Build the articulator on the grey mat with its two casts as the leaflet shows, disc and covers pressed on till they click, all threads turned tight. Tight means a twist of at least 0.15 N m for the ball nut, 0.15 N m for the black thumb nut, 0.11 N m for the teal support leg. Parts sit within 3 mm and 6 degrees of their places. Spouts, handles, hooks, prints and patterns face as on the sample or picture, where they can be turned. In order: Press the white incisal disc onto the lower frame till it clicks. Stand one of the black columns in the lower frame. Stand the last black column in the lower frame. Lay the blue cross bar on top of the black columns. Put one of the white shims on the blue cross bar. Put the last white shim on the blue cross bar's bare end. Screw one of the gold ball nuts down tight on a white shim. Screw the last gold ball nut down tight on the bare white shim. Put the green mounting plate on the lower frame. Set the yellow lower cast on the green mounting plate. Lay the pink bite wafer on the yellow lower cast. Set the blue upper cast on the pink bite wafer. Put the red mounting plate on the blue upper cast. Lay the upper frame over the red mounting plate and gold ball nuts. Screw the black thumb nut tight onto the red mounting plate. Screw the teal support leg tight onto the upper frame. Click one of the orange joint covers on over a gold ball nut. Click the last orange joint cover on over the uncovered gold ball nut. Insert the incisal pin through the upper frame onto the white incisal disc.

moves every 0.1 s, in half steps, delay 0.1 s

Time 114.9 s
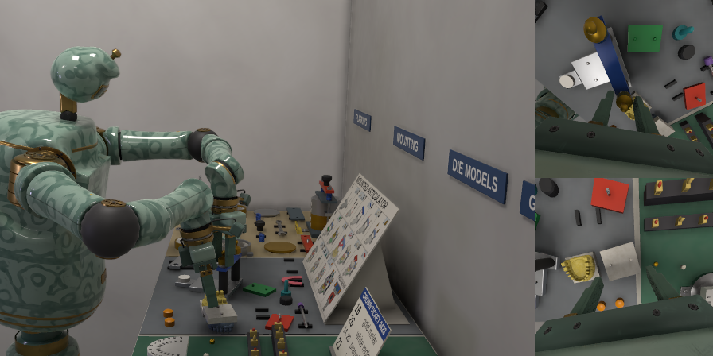C511 R477629565519598504521500402073e441571495 L481623608500600500574500433034e463562678

L500500500500394502500
L500498500500394502500
L500498500500394500500
L498500500500402500500
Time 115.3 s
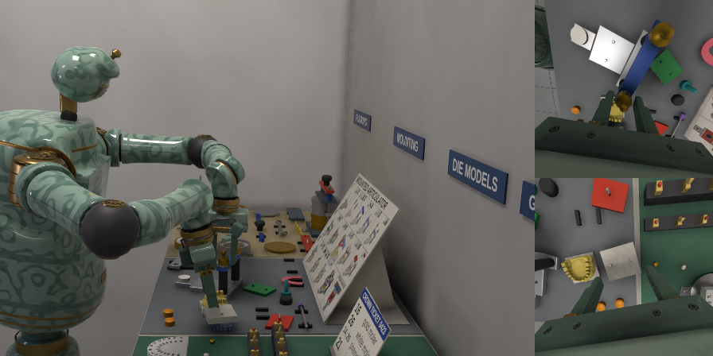C511 R477629565519598504521500402073e441571495 L481622608500600500600500507034e463566678

L498500500500440500500
L500500500500480500500
hold
L498500500500500500500
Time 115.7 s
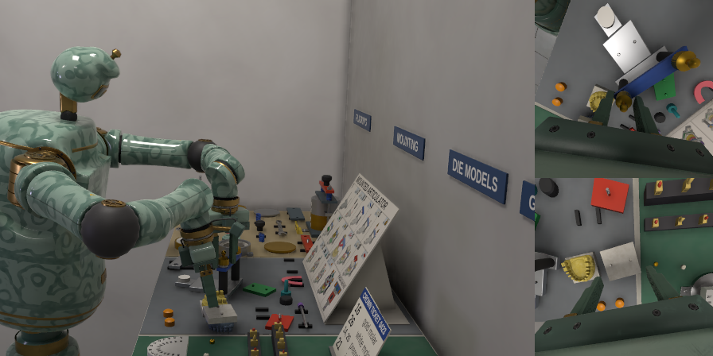C511 R477629565519598504521500402073e441571495 L481623608500600500590500543034e463569678

hold
hold
L500498502500500500479
hold
L498498500
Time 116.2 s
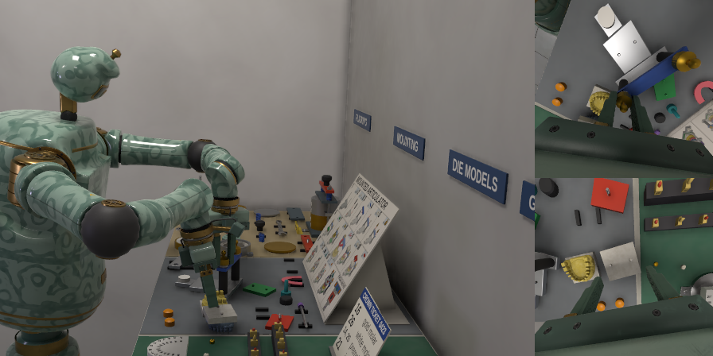C511 R477629565519598504521500402073e441571495 L481623608500600500590500543024e463569678

hold
L498498500500508500500
L498500500500546500500e500496500
L498500500500584500500
L498502500500602500500
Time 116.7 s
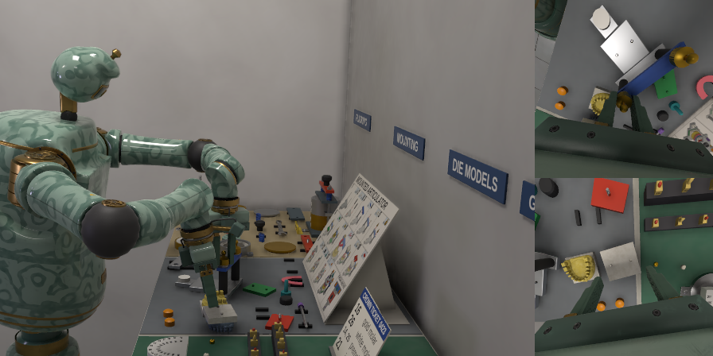C511 R477629565519598504521500402073e441571495 L481623608500600500596500529024e463569678

L498500500500606498500
L498500500500606498500
L498500500500606500500
L498500500500606498500
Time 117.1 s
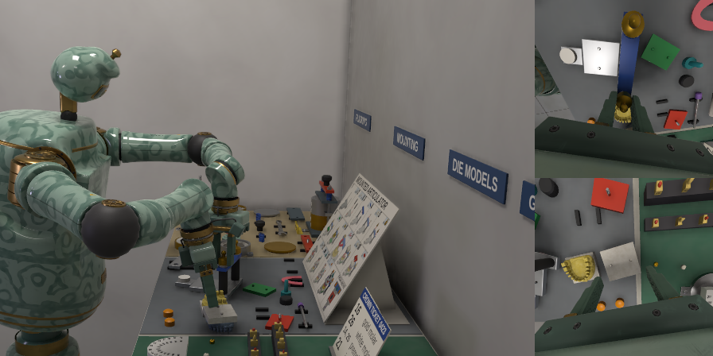C511 R477629565519598504521500402073e441571495 L481623608500600500588500453024e463564678

L498500500500606498500
L498500500500604500500
L498500500500606500500
L498500500500606498500
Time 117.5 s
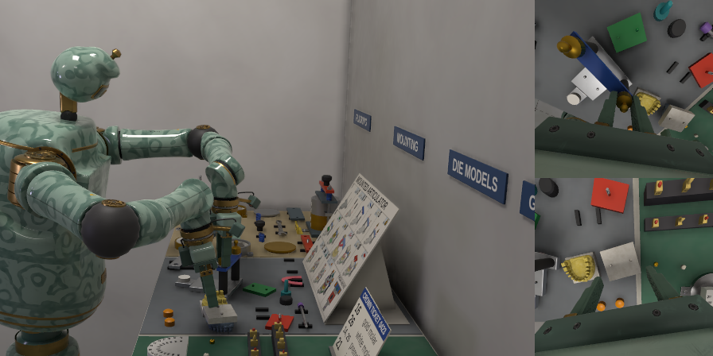C511 R477629565519598504521500402073e441571495 L481623608500600500528500404024e463559678

L498500500500606498500
L498500500500606500500
L498500500500606500500e500496498
L498500500500606500500
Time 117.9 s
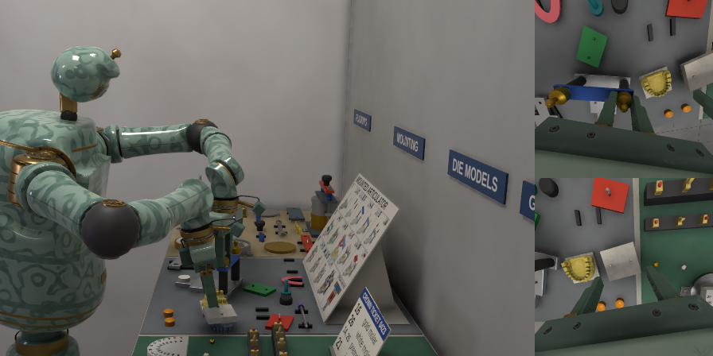C511 R477629565519598504521500402073e441571495 L481623608500600500451500413024e462555677

L498500500500606500500
L498500500500606500500
L498500500500606500500
L498500500500606500500
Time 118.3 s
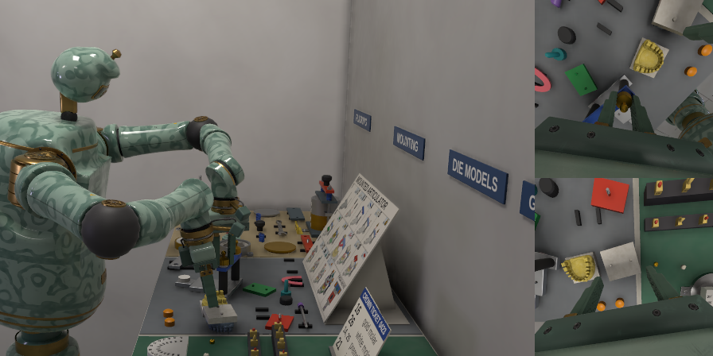C511 R477629565519598504521500402073e441571495 L481623608500600500403500475024e462553676

L498500500500606500500
L498500500500606500500
L498500498500606498500
L498500498500606500500
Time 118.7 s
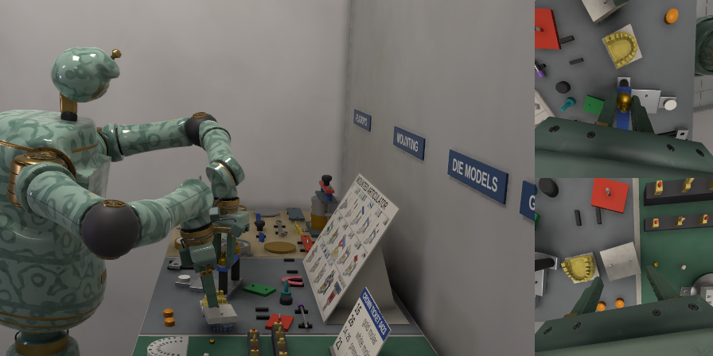C511 R477629565519598504521500402073e441571495 L481623608500600501415500552024e462551676

L498500498500606500500
L498500498500606500500
L498500498500606500500
L498500498500606500500
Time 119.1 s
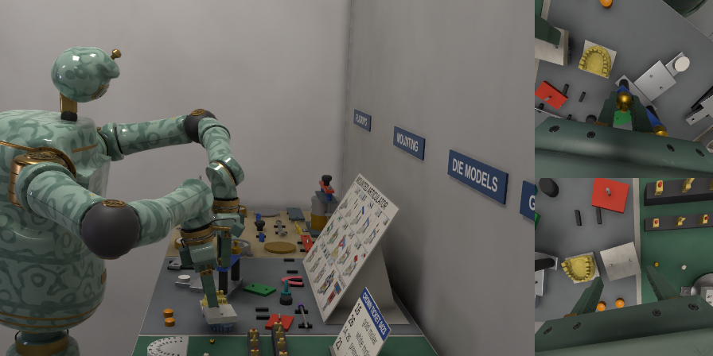C511 R477629565519598504521500402073e441571495 L481623608500600501477499597024e461548675

L498500498500600500510
L498498498500562500500
L498498500500514500500
L500498500498458500500
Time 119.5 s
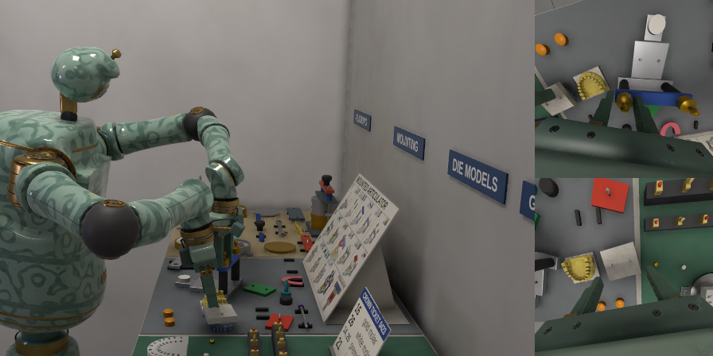C511 R477629565519598504521500402073e441571495 L481623608500600501542499591034e461547674

L500498502498414500500
L500498502500396500500
L500498500500394500500
L500500500500394500500
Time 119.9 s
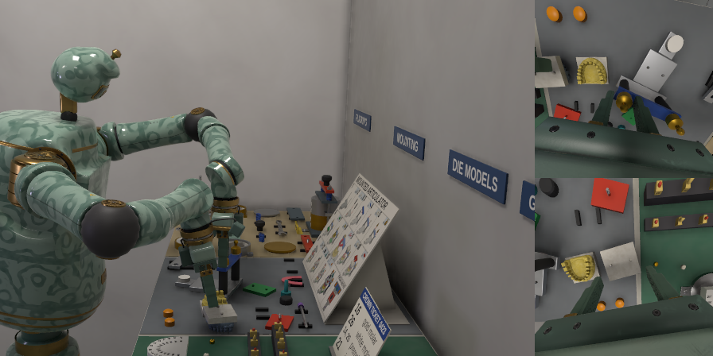C511 R477629565519598504521500402073e441571495 L481623608500600500492500600034e461548675

L500500502500394500500e504516504
L500498502500394500500
L498498500500394500500
L498498500500394500500
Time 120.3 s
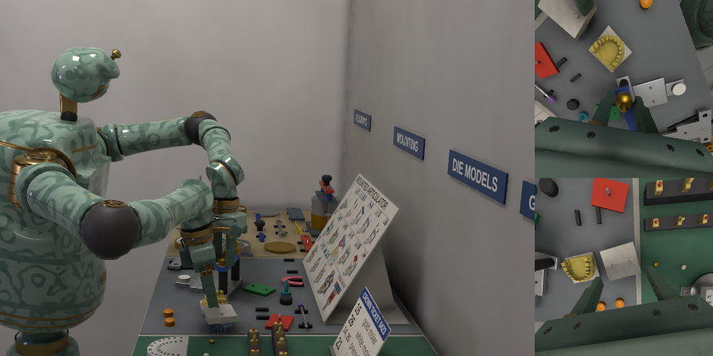C511 R477629565519598504521500402073e441571495 L481623608500600500423500564034e462550676

L498500500500394500500
L498500500500394500500
L500500500500394500500
L500500500500396500500
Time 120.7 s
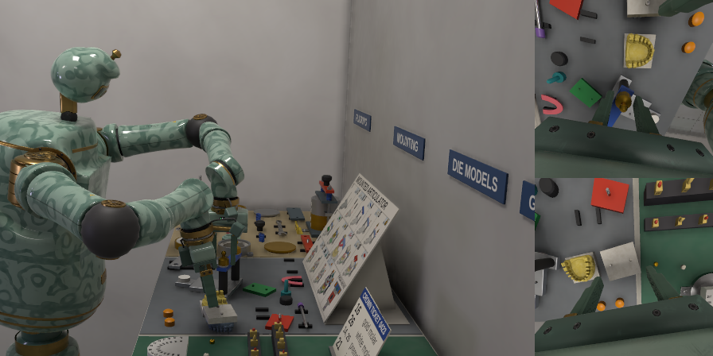C511 R477629565519598504521500402073e441571495 L481623608500600500401500489034e462552676

L498500502500394500500
L498498502500394500500
L498498500500394500500
L500500500500394500500
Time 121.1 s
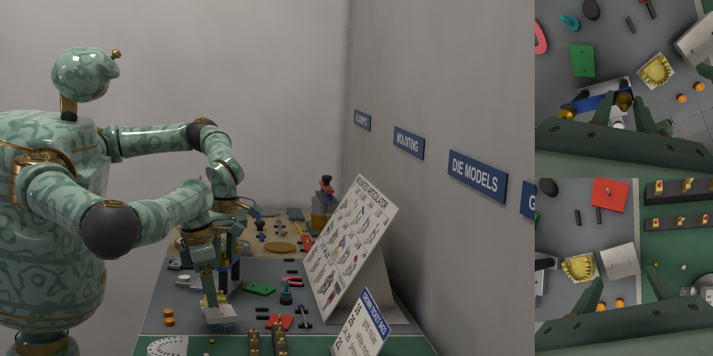C511 R477629565519598504521500402073e441571495 L481623608500600500439500421034e462555677

L498500500500396500500
L498500500500396500500
L500498500500394500500
L498500500500394500500
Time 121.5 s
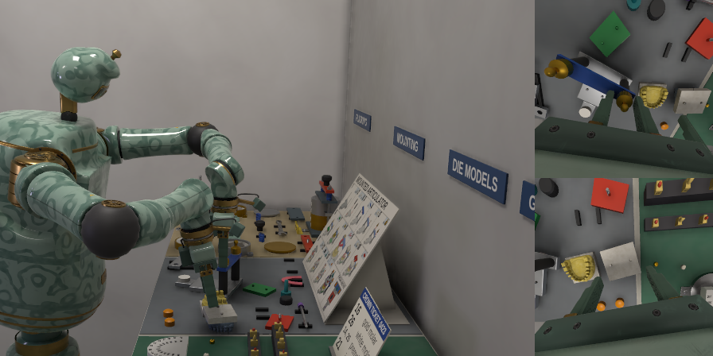C511 R477629565519598504521500402073e441571495 L481623608500600500513500401034e463558678

L500500500500394500500
L500500500500394500500e500526502
L500498500500394500500
L498500500500394500500
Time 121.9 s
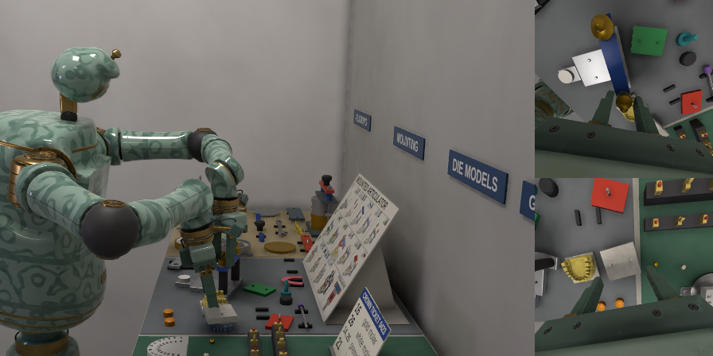C511 R477629565519598504521500402073e441571495 L481623608500600500581500441034e463563678

L498500500500394502500
L500500500500394502500
L500500500500402500500
L498498500500440500500
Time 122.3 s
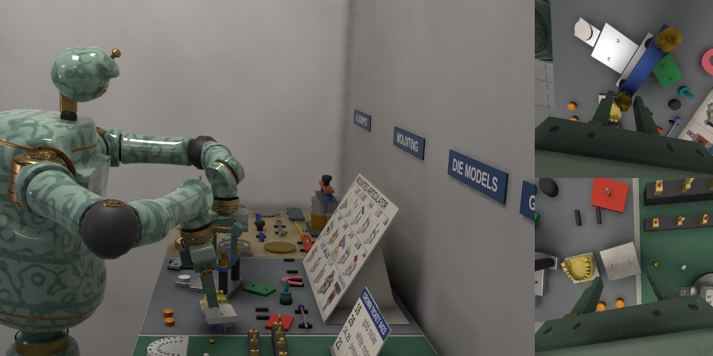C511 R477629565519598504521500402073e441571495 L481623608500600500599500517034e463568678

L498498500500478500500
hold
hold
L500500500500502500479
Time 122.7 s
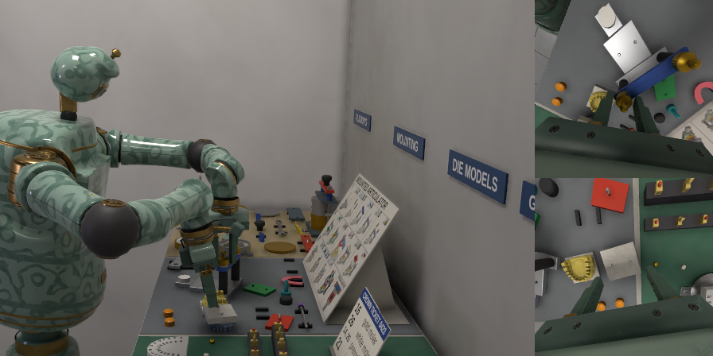C511 R477629565519598504521500402073e441571495 L481623608500600500590500543034e463569678

hold
hold
hold
L498500500500508500500
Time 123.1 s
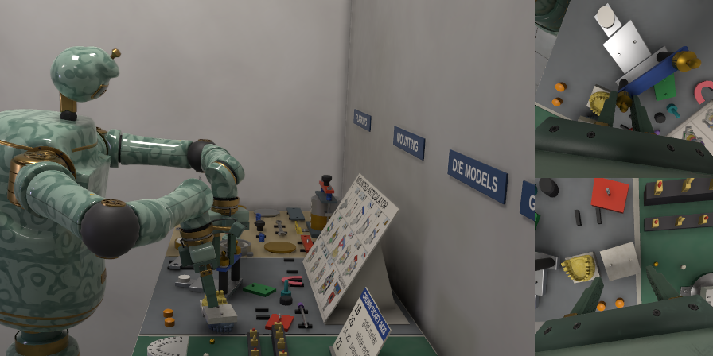C511 R477629565519598504521500402073e441571495 L481623608500600500590500543024e463569678

L498500500500544500500
L498502500500584500500
L498502500500602500500
L498502500500606498500
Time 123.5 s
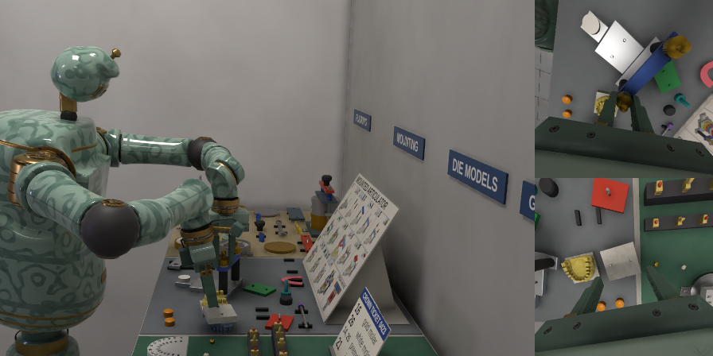C511 R477629565519598504521500402073e441571495 L481623608500600500599500511024e463567678

L498502500500606498500
L498502500500606498500
L498502500500606498500
L498502500500606498500
